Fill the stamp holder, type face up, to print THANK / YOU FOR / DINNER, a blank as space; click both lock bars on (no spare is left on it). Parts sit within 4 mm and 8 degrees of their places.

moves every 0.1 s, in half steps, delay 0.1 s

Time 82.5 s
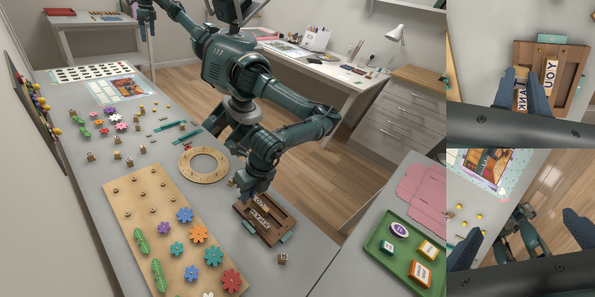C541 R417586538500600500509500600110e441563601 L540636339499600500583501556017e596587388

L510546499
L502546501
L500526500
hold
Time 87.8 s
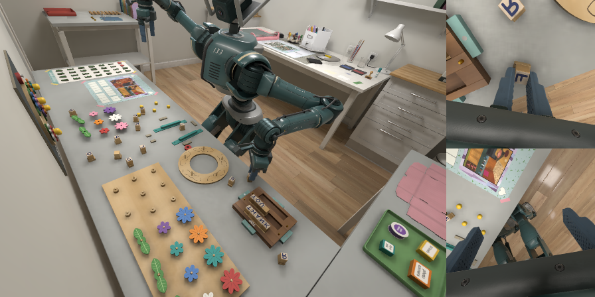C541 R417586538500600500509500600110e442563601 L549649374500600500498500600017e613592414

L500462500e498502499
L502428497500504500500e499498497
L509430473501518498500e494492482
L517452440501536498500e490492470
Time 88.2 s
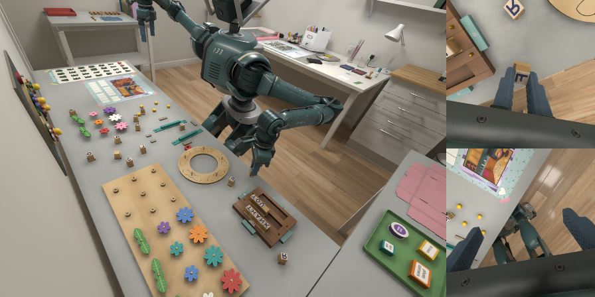C541 R417586538500600500509500600110e442563601 L549640373500600499500501600017e613592414

L528476400501560498500e484492457
L533490372500578500500e475488445
L536500363498584499500e469484439
L536502367497582501500e464486439
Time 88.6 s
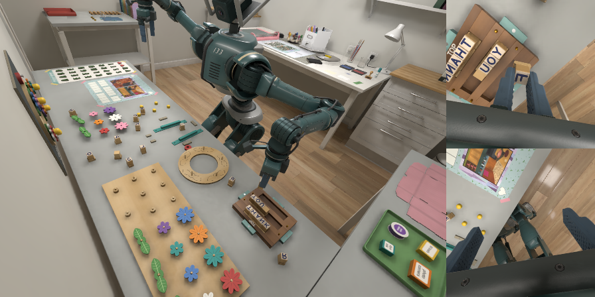C541 R417586538500600500509500600110e442563601 L555635352500600501544499590017e609590406

L528508395497564501500e467494450
L519516430498542499500
L509536466497520498500
L503552488498508499500
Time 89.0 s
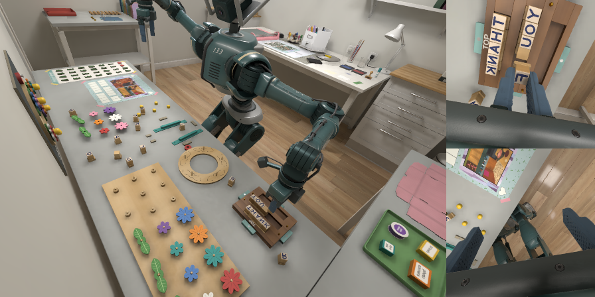C541 R417586538500600500509500600110e442563601 L561638333500600501576500565017e602588395

L501538498
L500516500
hold
hold
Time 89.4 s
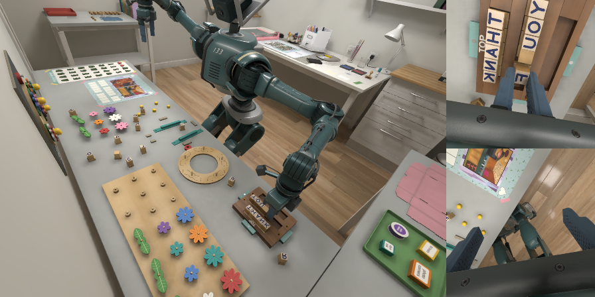C541 R417586538500600500509500600110e442563602 L561644332500600500577500564017e602588395

hold
L499502502
L497506505
L498508503
L499510502
L500510500
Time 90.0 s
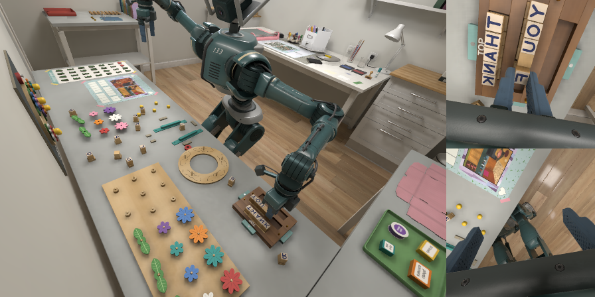C541 R417586538500600500509500600110e442563602 L560645333500600500577500564017e602588395

L499512502
L499510502
L499510502
hold
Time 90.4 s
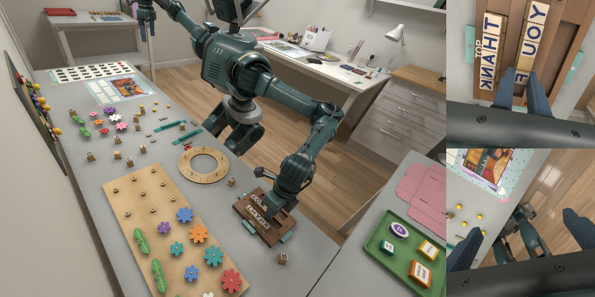C541 R417586538500600500509500600110e442563602 L560647333500600500577500564017e602588395

hold
hold
L500500500
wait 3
L500500500500500500517
hold
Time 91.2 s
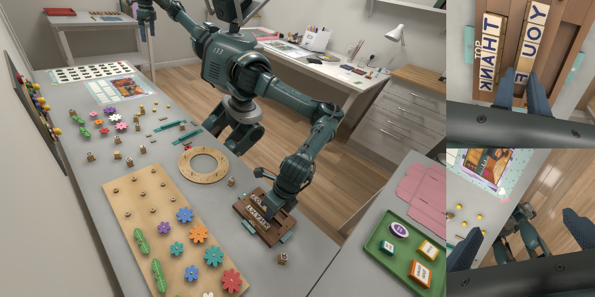C541 R417586538500600500509500600110e442563602 L560648333500600500577500564017e602588395

hold
hold
L500488500
L500458500
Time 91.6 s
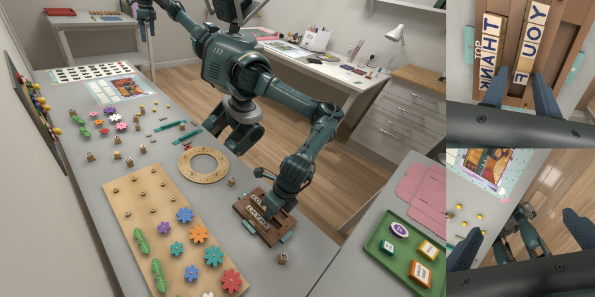C541 R417586538500600500509500600110e442563602 L560648333500600500577500564034e602588395

L494440510498498499500
L474454531500492500500
L451478557500486500500e505504508
L425494586500480500500e503510507
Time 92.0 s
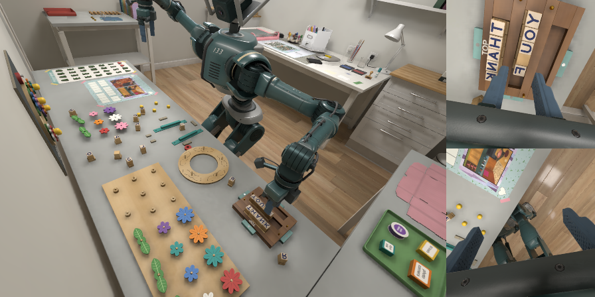C541 R417586538500600500509500600110e442563601 L558638336500600500575500566034e603587396

L409500604500476500500e502508504
L405506611500476500500e494500491
L415514598502478501500e487498483
L435526573502484501500
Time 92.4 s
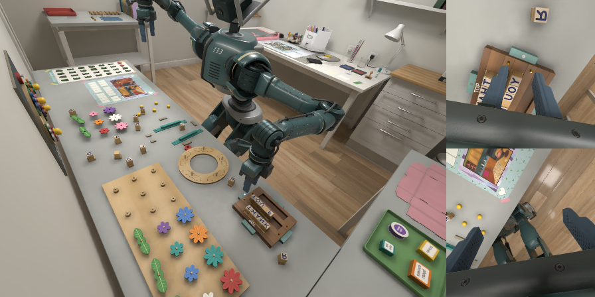C541 R417586538500600500509500600110e442563602 L541638356500600499564500577034e603588396

L459530545502490501500
L483520520
hold
L500500500
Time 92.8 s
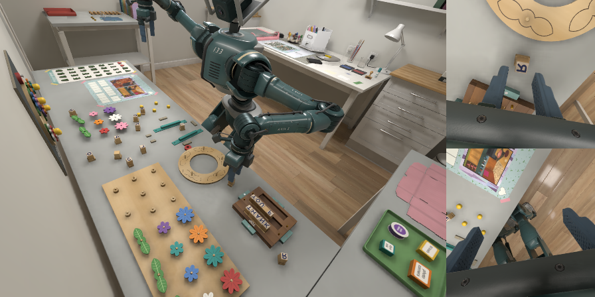C541 R417586538500600500509500600110e442562602 L531643366501600500557500582034e601587393

hold
L500506500500498500500
L499522502500496500500
L499534502500494500500
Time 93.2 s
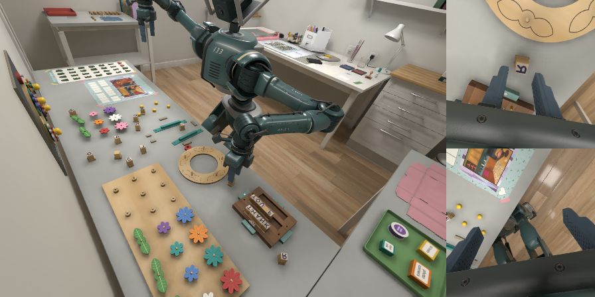C541 R417586538500600500509500600110e442562602 L531644367500600500557500582034e601587393

L499534502
L500524500
L500512500
hold
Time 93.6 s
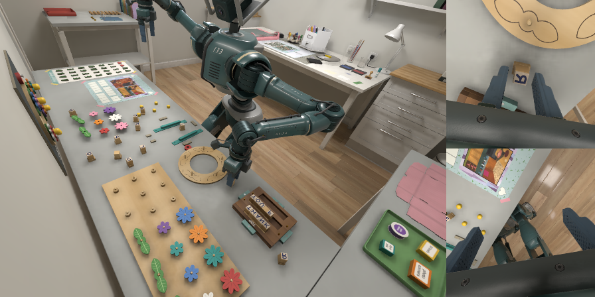C541 R417586538500600500509500600110e442562602 L531650367500600500555500584034e601586393

hold
L500500500500500500477
hold
hold
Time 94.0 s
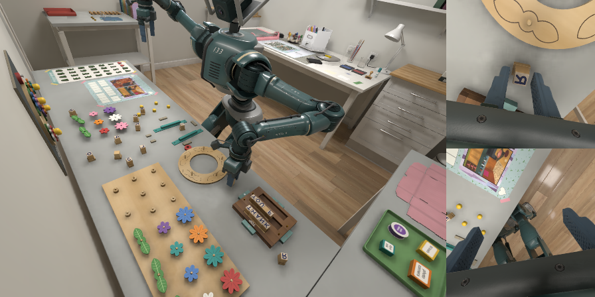C541 R417586538500600500509500600110e442562602 L531650367500600500555500584026e601586393

hold
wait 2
L500498500500500500493
L500468500e501512503
L500430500
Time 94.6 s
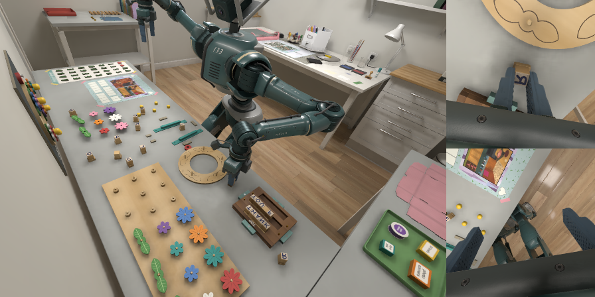C541 R417586538500600500509500600110e442562602 L531650367500600500555500584017e601586393

L508424495500486500500
L516444489500468500500
L530470478502440501500
L543490468502416501500e514506520
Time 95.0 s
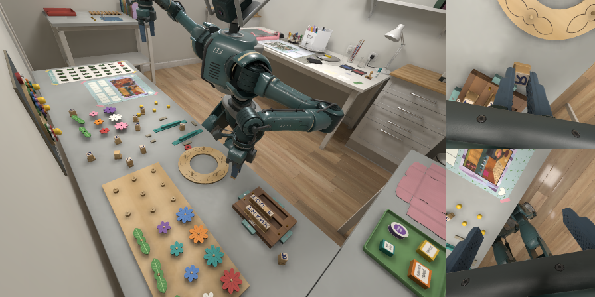C541 R417586538500600500509500600110e442563602 L532637366500600500546500589017e602588394

L551500463500400500500e516508524
L552500461500394500500e516508524
L552500461500392500500e512502519
L553502459500392500500e512508519
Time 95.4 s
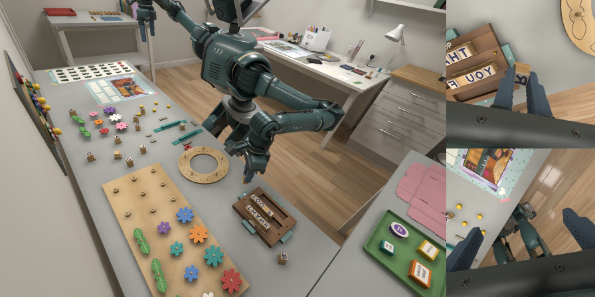C541 R417586538500600500509500600110e442563601 L542635359500600500480500598017e605589399

L553500459500392500500e508506514
L552500461500394500500e505502510
L552500461500394500500e507502511
L552500461500392500500e505500508
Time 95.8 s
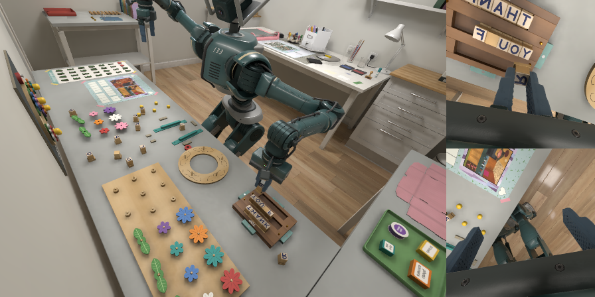C541 R417586538500600500509500600110e442563602 L553635350500600500417500556017e607590402

L553500459500392500500e502500504
L552500461500394500500e498506499
L546500462500402500500
L540502468500412500500
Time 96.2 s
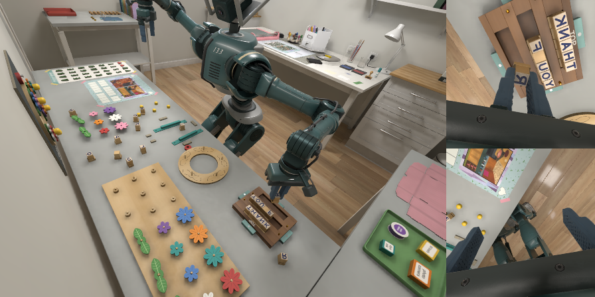C541 R417586538500600500509500600110e442563602 L564635342500600500402500482017e607590403

L531506476500436500500
L520514486500460500500
L510532492500480500500
L502550497500492500500e501514505
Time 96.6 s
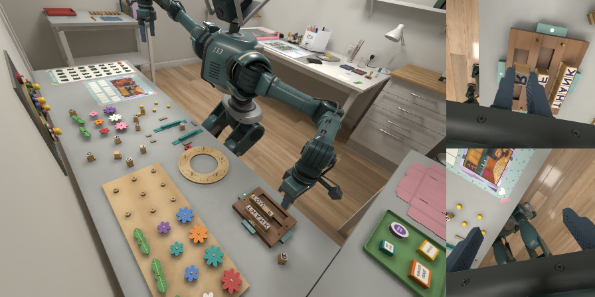C541 R417586538500600500509500600110e442563602 L571637337500600500421500438017e607590402

L500540500e501514505
L500518500
hold
hold
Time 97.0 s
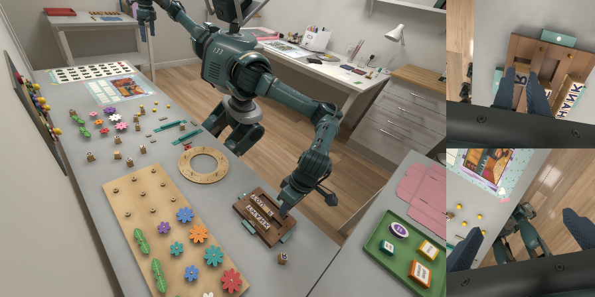C541 R417586538500600500509500600110e442563602 L572644337500600500424500435017e607592403

hold
L501502498
L504506498
L507508497
L504510498
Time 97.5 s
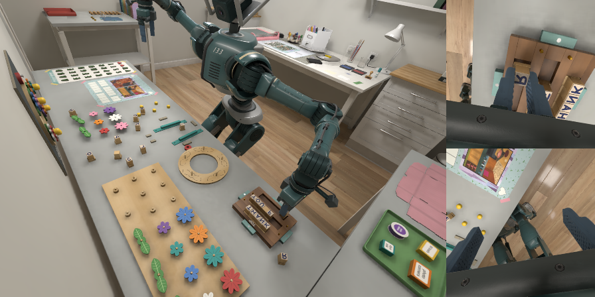C541 R417586538500600500509500600110e442563602 L572645336500600500423500436017e607592402

L501510498
L501510498
L501510498
L501510498
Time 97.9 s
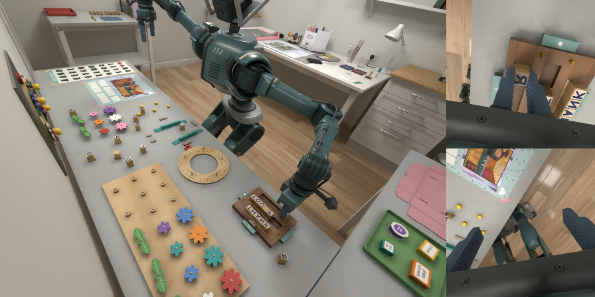C541 R417586538500600500509500600110e442563602 L572647336500600500424500436017e607592402

L500508500
L500504500
hold
hold
L500502500500500500517
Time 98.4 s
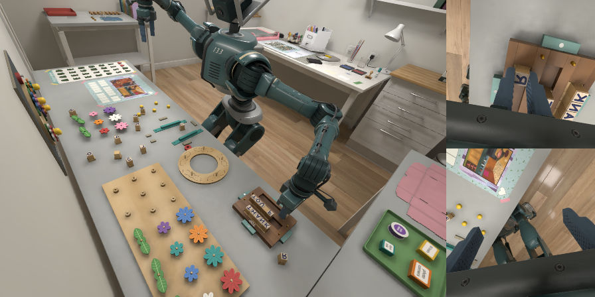C541 R417586538500600500509500600110e442563602 L573648336500600500423500436017e607593402

hold
hold
L500500500
L500482500
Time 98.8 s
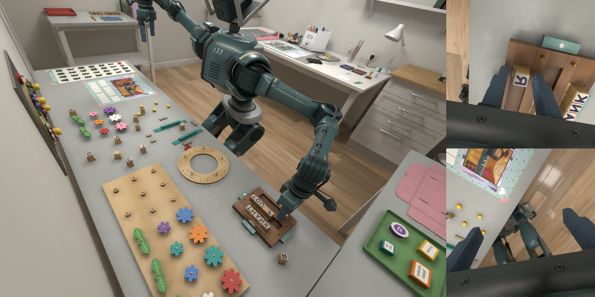C541 R417586538500600500509500600110e442563602 L573648336500600500423500436034e607593402

L502448501
L490438508500502500500
L471456520500508500500e500498500
L442482542500516500500e498504499
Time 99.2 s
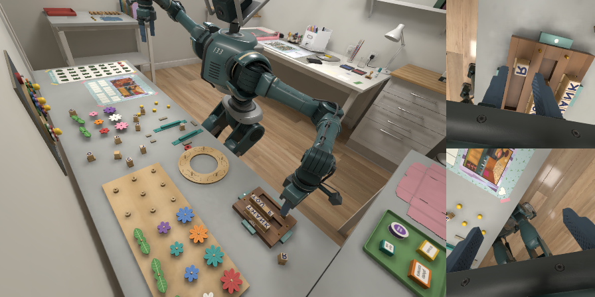C541 R417586538500600500509500600110e442563601 L572640336500600500423500436034e607591402

L409494562500524500500e496506495
L382498571500530500500e490500482
L366500567500538500500e474494458
L360500553500542500500e455488435
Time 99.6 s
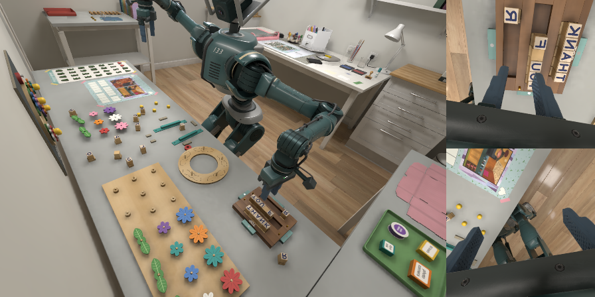C541 R417586538500600500509500600110e442563602 L554637347500600500414500449034e606591401

L354500540500546500500e437482418
L353500535500548500500e417482410
L353498538500550500500
L358496545500550500500
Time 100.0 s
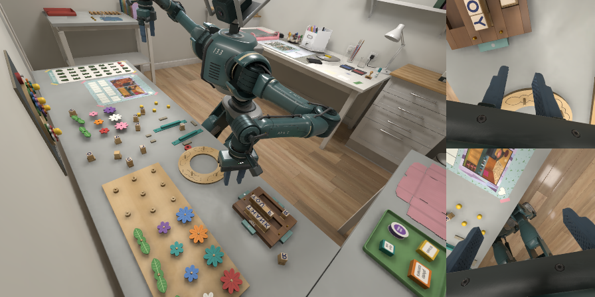C541 R417586538500600500509500600110e442563601 L525638357501600500402501479034e593588385

L363500557502550501500
L368500568502550501500
L374500581501550503500
L382498590499550502500
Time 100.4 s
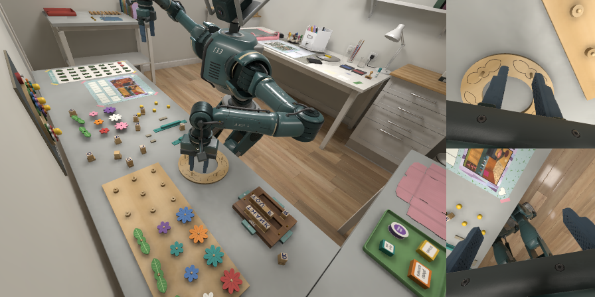C541 R417586538500600500509500600110e442563602 L496638368501600500401501515034e570582370

L391498600500550500500e370476475
L401500611500550500500e367472488
L410500618499552502500e370480499
L422500626502552501500e369484512
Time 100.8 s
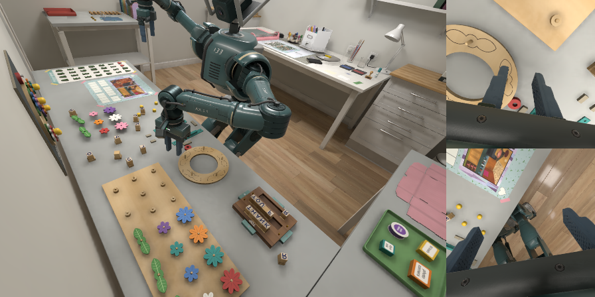C541 R417586538500600500509500600110e442563601 L473638388501600499413501549034e543577364

L434500633502550501500e372486523
L442500635500548500500e371486536
L446498640500548500500
L442498638502546501500
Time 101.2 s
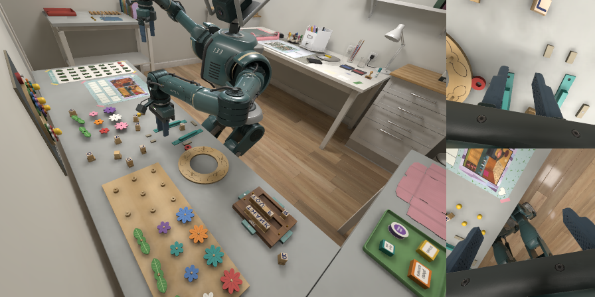C541 R417586538500600500509500600110e442563601 L458638416500600499436501577034e515573369

L434500633502544501500
L419500626500538500500e382496590
L405500618500534500500e391498603
L401502606502528501500e405508606
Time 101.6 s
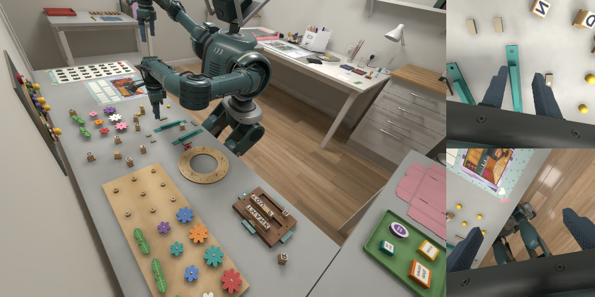C541 R417586538500600500509500600110e442563601 L444638444501600500463501593034e489573385

L407506591502522501500e426514600
L428516569502516501500e449514581
L450530544499512502500e468522558
L470528522e483516532
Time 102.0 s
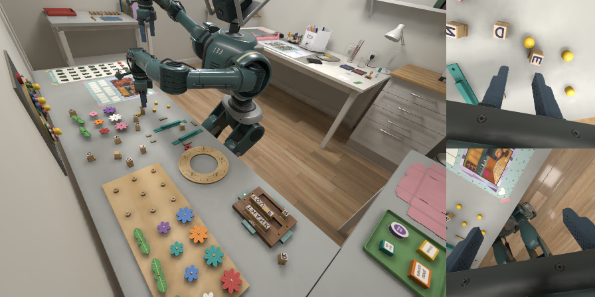C541 R417586538500600500509500600110e442563601 L426639463501600500480500598034e472575405

L486516508e492512514
L496504500502500501500e501500498
Le503498495
hold
